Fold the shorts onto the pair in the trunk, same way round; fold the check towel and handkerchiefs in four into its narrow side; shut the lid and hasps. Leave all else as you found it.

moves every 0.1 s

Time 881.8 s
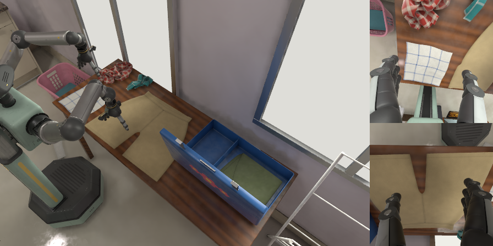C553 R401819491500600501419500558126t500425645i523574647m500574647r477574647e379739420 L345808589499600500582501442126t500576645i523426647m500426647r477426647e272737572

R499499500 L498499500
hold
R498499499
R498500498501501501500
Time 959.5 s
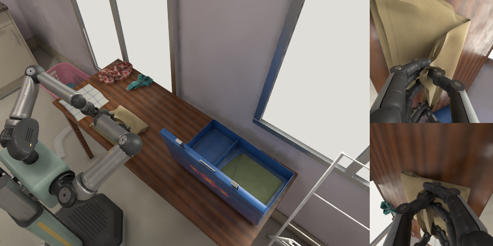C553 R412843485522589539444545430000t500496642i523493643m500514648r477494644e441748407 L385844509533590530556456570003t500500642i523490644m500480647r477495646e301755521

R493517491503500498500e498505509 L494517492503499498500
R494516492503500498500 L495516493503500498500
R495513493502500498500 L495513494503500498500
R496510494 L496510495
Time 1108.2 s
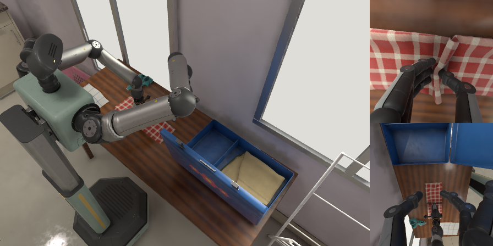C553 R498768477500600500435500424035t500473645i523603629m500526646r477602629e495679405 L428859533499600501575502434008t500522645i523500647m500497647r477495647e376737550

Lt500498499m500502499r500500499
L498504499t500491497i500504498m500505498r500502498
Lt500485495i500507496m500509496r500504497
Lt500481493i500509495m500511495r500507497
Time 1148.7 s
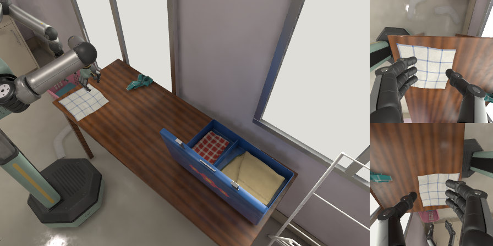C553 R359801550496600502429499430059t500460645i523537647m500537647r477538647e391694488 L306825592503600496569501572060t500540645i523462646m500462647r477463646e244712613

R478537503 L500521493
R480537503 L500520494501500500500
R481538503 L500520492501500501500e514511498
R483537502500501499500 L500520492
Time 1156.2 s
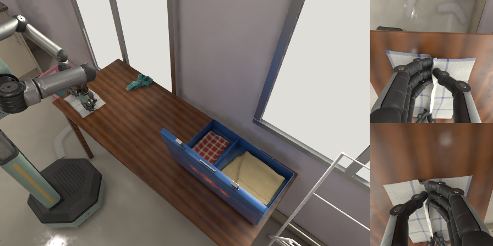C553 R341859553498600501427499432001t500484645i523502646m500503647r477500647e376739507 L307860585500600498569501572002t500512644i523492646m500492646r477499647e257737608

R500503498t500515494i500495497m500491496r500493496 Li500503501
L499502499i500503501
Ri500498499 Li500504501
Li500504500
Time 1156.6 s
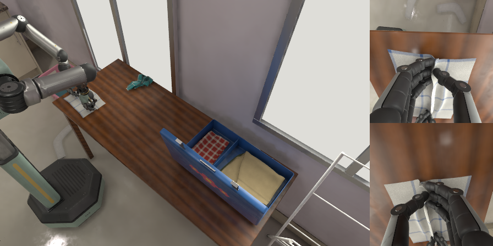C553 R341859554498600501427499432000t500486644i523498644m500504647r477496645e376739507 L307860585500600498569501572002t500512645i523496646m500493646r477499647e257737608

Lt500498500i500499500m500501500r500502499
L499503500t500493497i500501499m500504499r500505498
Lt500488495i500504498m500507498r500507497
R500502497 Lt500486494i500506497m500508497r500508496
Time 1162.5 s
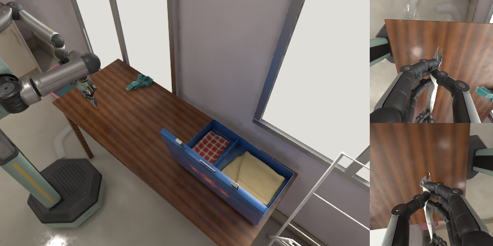C553 R349827549498600500428498431000t500488644i523497643m500505648r477495644e387717499 L315828581500600498568501573000t500509644i523503643m500492647r477503645e258718611

hold
L499499499
hold
hold
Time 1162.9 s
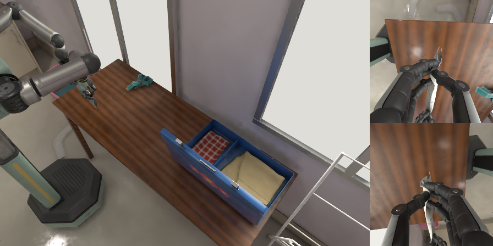C553 R349827549498600500428498431000t500488644i523497643m500505648r477495644e387717498 L315828581500600498569501573000t500509644i523503643m500492647r477503645e258718611

hold
hold
hold
hold
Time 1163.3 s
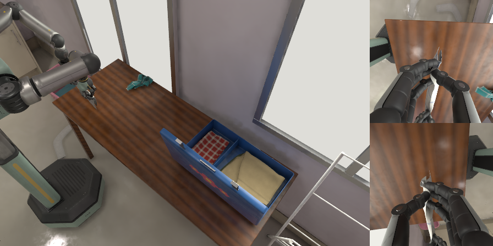C553 R349827549498600500428498431000t500488644i523497643m500505648r477495644e387717499 L315828581500600498569501573000t500509644i523503643m500492647r477503645e258718611

hold
hold
hold
Lt500501501i500494502m500505497r500496500
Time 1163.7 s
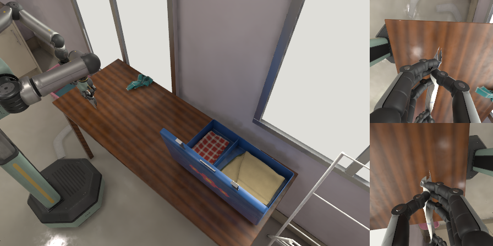C553 R348827549498600500428498431000t500488644i523497643m500505648r477495644e387717499 L315828581500600498568501573000t500509644i523503643m500492647r477503645e258718611

hold
Li500494502r500496500
Li500494502m500506497r500496500
Li500494501m500506497r500495500
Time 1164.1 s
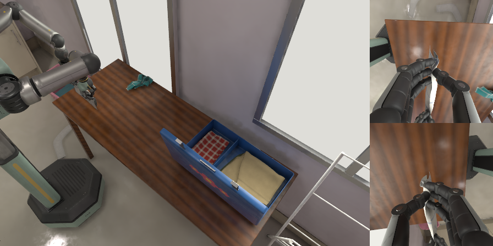C553 R349827549498600500428498431000t500488644i523497643m500505648r477494644e387717498 L315828581500600498568501573000t500511645i523497645m500493645r477498646e258718611

Li500495501r500495501
Lr500496501
Lr500497501
hold
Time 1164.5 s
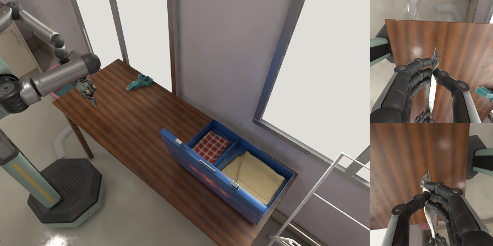C553 R349827549498600500428498431000t500489644i523497643m500505648r477494644e387717498 L315828581500600498568501573000t500511645i523492646m500494645r477493646e258718611

hold
hold
hold
Rt500502501i500506502m500501499r500504500
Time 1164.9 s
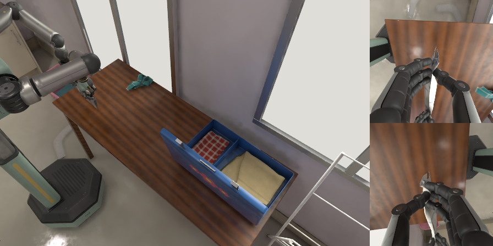C553 R349827549498600500428498431000t500489644i523497643m500505648r477494644e387717498 L315828581500600498568501573000t500511645i523492646m500494645r477492647e258718611

hold
Ri500506502r500504500
Ri500506502m500498498r500505501
Ri500506502m500497498r500506502
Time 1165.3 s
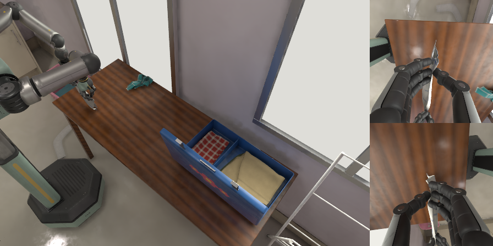C553 R349827549498600500428498431000t500490645i523504646m500507647r477498644e387717498 L315828581500600498568501573000t500511645i523492646m500494645r477492647e258718611

Rr500506502
Rm500496498r500507502
Ri500501500r500506502
hold
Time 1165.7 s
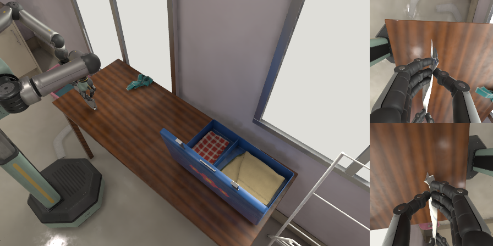C553 R349827549498600500428498431000t500490645i523508647m500507647r477506646e387717498 L315828581500600498568501573000t500511645i523492646m500494645r477492647e258718611

Rm500496498
hold
hold
hold
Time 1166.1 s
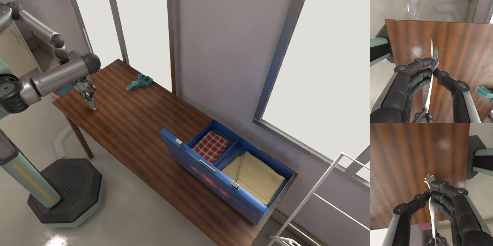C553 R349827549498600500428498431000t500490645i523508647m500507646r477508647e387717498 L315828581500600498568501573000t500511645i523492646m500494645r477492647e258718611

hold
Rt500501500m500496498
hold
hold
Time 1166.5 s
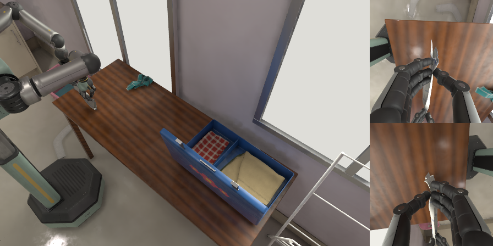C553 R349827549498600500428498431000t500489645i523508647m500507646r477508647e387717498 L315828581500600498568501573000t500511645i523492646m500494645r477492647e258718611

hold
Rm500496498
hold
hold
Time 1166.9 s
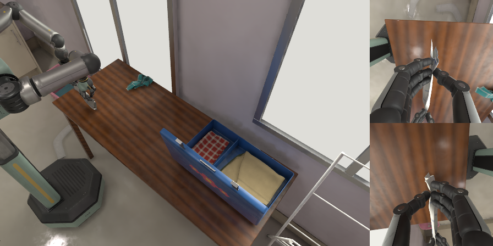C553 R349827549498600500428498431000t500489645i523508647m500506646r477508647e387717498 L315828581500600498568501573000t500511645i523492646m500494645r477492647e258718611

Rm500496498
hold
hold
hold
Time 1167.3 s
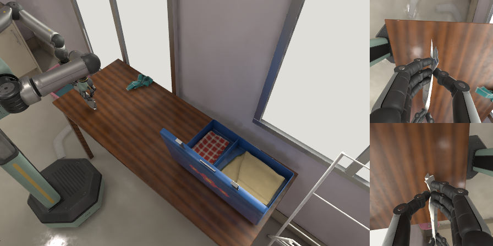C553 R349827549498600500428498431000t500489645i523508647m500506646r477508647e387717498 L315828581500600498568501573000t500511645i523492646m500494645r477492647e258718611

hold
hold
Rm500496498
hold
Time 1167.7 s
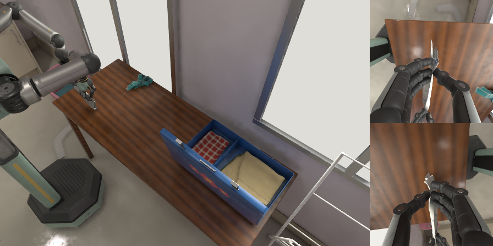C553 R349827549498600500428498431000t500489646i523508647m500506646r477508647e387717498 L315828581500600498568501573000t500511645i523492646m500494645r477492647e258718611

hold
hold
hold
Rm500496498
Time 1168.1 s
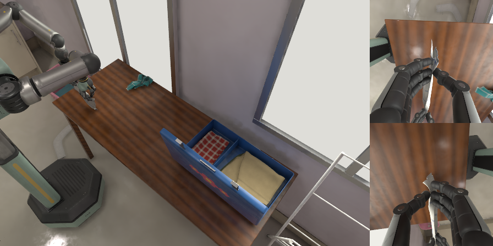C553 R349827549498600500428498431000t500489646i523508647m500506646r477508647e387717498 L315828581500600498568501573000t500511645i523492646m500494645r477492647e258718611

hold
hold
hold
Rm500496497
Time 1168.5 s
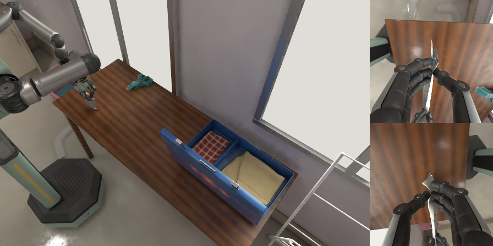C553 R349827549498600500428498431000t500488646i523508647m500506645r477508647e387717498 L315828581500600498568501573000t500511645i523492646m500494645r477492647e258718611

hold
hold
Rm500495497
hold
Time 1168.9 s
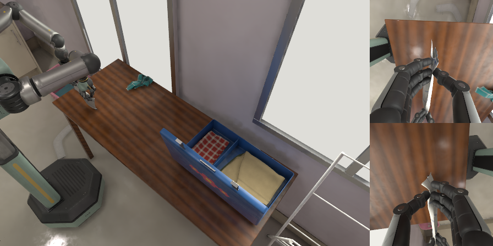C553 R349827549498600500428498431000t500488646i523508647m500505644r477508647e387717498 L315828581500600498568501573000t500511645i523492646m500494645r477492647e258718611

Rm500494497
hold
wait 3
Rm500495497
hold
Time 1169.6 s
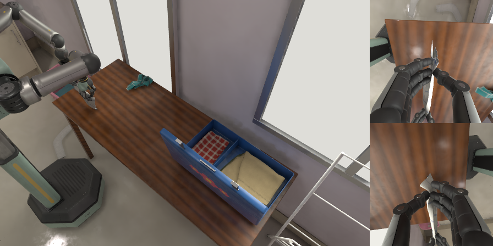C553 R349827549498600500428498431000t500488646i523508647m500505644r477508647e387717498 L315828581500600498568501573000t500511645i523492646m500494645r477492647e258718611

Rm500495497
hold
hold
hold
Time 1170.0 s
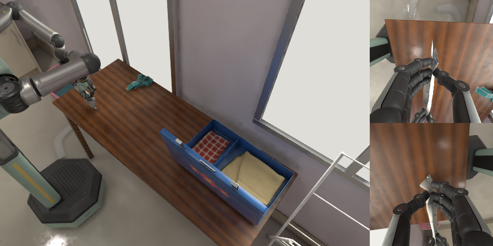C553 R349827549498600500428498431000t500487646i523508647m500504643r477508647e387717498 L315828581500600498568501573000t500511645i523492646m500494645r477492647e258718611

hold
hold
hold
hold
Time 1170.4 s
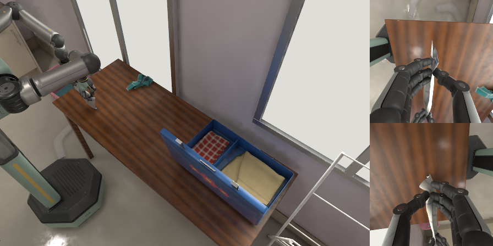C553 R349827549498600500428498431000t500487646i523508647m500504642r477508647e387717498 L315828581500600498568501573000t500511645i523492646m500494645r477492647e258718611

hold
hold
hold
hold
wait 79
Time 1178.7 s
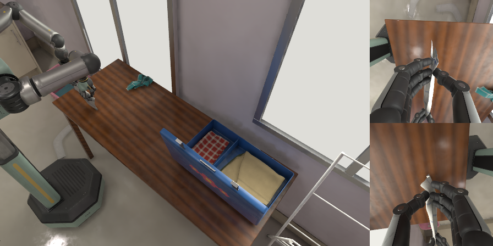C553 R349827549498600500428498431000t500487646i523508647m500503642r477508647e387717498 L315828581500600498568501573000t500511645i523492646m500494645r477492647e258718611

R497494495 L496494496
R493489492 L493490492
R492487491 L492488490
R492487490 L491488490
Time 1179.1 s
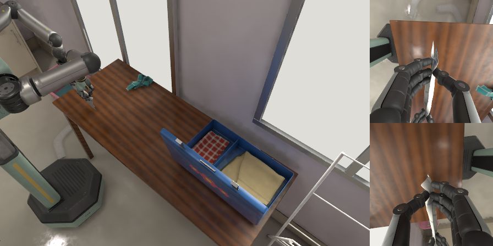C553 R347824547498600500428498431000t500487646i523508647m500503642r477508647e388715497 L313825579500600498568501573000t500511645i523492646m500494645r477492647e256716611

R493487491 L491488491
R493488492 L492488492
R495493494 L495493495
R498497497
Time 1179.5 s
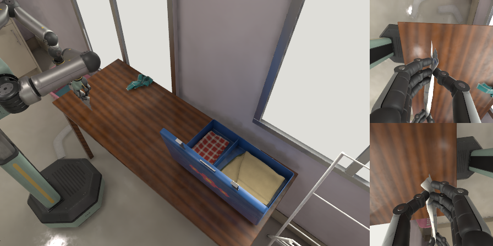C553 R344819544498600500428498431000t500487646i523508647m500503642r477508647e389713496 L310820576500600498568501573000t500511645i523492646m500494645r477492647e254714612

L500499498
hold
L500499499500501500500
R500499499501501500500
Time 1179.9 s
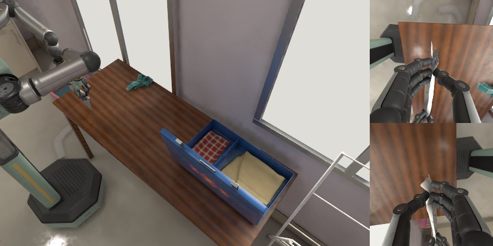C553 R344819544498600500428498431000t500487646i523508647m500503642r477508647e389713496 L310820576500600498569501573000t500511645i523492646m500494645r477492647e254714612

hold
hold
hold
hold
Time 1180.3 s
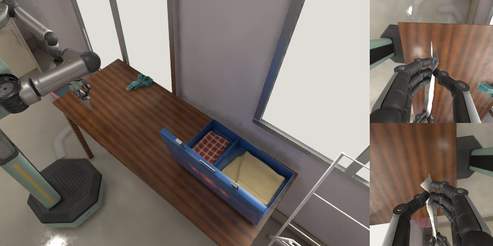C553 R344819544498600501427499431000t500487646i523508647m500503642r477508647e389713496 L310820576500600498569501572000t500511645i523492646m500494645r477492647e254714612

hold
hold
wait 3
R500501499 L500501499
R501503500 L501503500
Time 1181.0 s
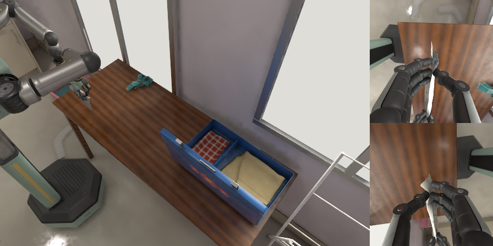C553 R344819544498600501427499431000t500487646i523508647m500503642r477508647e389713496 L310820576500600498569501572000t500511645i523492646m500494645r477492647e254714612

R502506501 L501506500
R502508502 L501507501
R503509503 L502509502
R504511504 L503511503
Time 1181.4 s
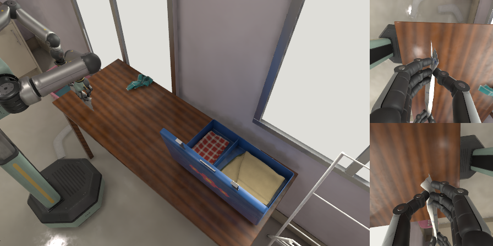C553 R345823545498600500427499431000t500487646i523508647m500503642r477508647e389715497 L311825577500600498569501572000t500511645i523492646m500494645r477492647e255717611

R506513505 L504513504
R506513506 L505514505
R507513507 L506514505
R507514507 L506514506500500500500
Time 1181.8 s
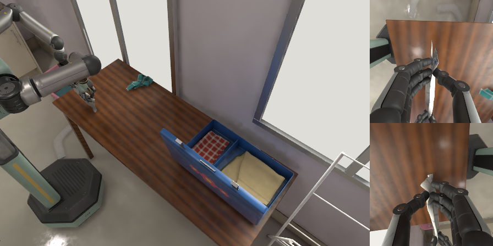C553 R349829549498600500427499432000t500487646i523508647m500503642r477508647e388719498 L313831580500600498569502572000t500511645i523492646m500494645r477492647e257720611

R508513507 L507513507499500500500
R509513508500500500500 L508512507
R508512509 L508512507
R508512509 L508512508500500501500
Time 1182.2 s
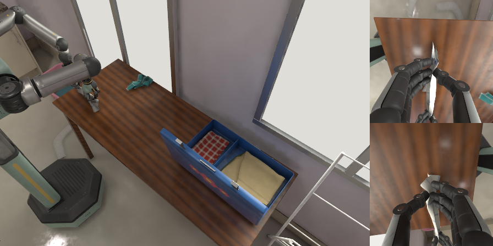C553 R352835553497600500427498431000t500487646i523508647m500503642r477508647e386723500 L317837583500600497569503572000t500511645i523492646m500494645r477492647e260724610

R509513508500500501500 L508512508
R509513508499500501500 L508513507499500500500
R509512509 L508512507499500500500
R508512509500500501500 L508511508499500501500
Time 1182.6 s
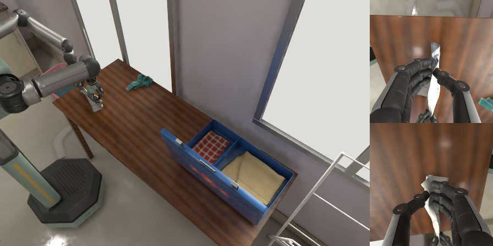C553 R356842557496600499427496431000t500487646i523508647m500503642r477508647e384727502 L321843587498600495569505572000t500511645i523492646m500494645r477492647e263728608

R509511509499500501500 L508512508
R509511509 L508511508
R509512509 L508511509500500501500
R510511509499500501500 L508511509499500501500
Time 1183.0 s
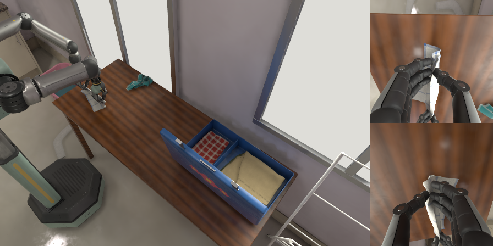C553 R361847562495600497427495431000t500487646i523508647m500503642r477508647e381731505 L324848591497600494569507572000t500511645i523492646m500494645r477492647e268731606

R509510509 L509510508499500501500
R509511509499500501500 L509510509499500501500
R510511510499500501500 L509510509498500502500
R510510510 L509509509498500502500
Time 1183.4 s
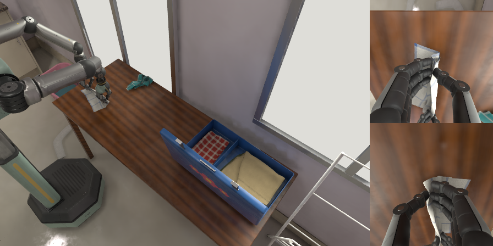C553 R365852566493600495428492432000t500487646i523508647m500503642r477508647e375736509 L329853596494599491569511572000t500511645i523492646m500494645r477492647e273735602

R509508509500500501500 L509508509
R508506508 L508507508
R507505506 L506504506500500500500
R505503505 L505502505
